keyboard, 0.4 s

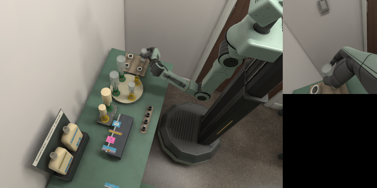R 84 1241 992, -61 57 54, 66 0 75, 23, tips 20 26 149, 20 83 151, 8 52 89, -14 49 79. Base. Camera 1361, 4 88 47, 100 -5 0

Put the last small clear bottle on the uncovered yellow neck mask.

> x17 thumb 1 16 -4 index 2 -15 -5 middle 0 -1 -4 ring 0 0 -3
